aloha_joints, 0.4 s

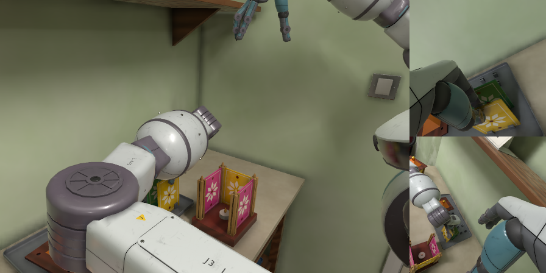R joints 28 123 43 85 134 -85 -12, 598 -417 1398, 0 0 -100, 82 57 0, 119, tips 21 -14 152, 30 130 154, 6 130 155. L joints 133 6 -93 88 58 -90 91, 793 -209 940, 4 1 -100, -99 -15 -4, 0, tips 21 -46 154, 25 -67 156, 9 -54 93. Torso joints 294. Base. Camera 283 417 1411, 48 -80 -37, -85 -53 4
[2.327, 0.102, -1.618, 1.542, 1.019, -1.563, 1.595, 0.00, 0.021, -0.046, 0.154, 0.025, -0.067, 0.156, 0.009, -0.054, 0.093, 0.487, 2.145, 0.746, 1.484, 2.341, -1.482, -0.215, 1.00, 0.021, -0.014, 0.152, 0.030, 0.130, 0.154, 0.006, 0.130, 0.155, 0.294, 0.000, 0.000, 0.000]

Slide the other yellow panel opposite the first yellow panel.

[2.363, 0.099, -1.609, 1.535, 1.054, -1.572, 1.583, 0.00, 0.022, -0.059, 0.149, 0.027, -0.053, 0.150, 0.009, -0.054, 0.087, 0.489, 2.144, 0.746, 1.486, 2.340, -1.482, -0.214, 1.00, 0.021, -0.014, 0.152, 0.030, 0.130, 0.154, 0.006, 0.130, 0.155, 0.295, 0.000, 0.000, 0.000]
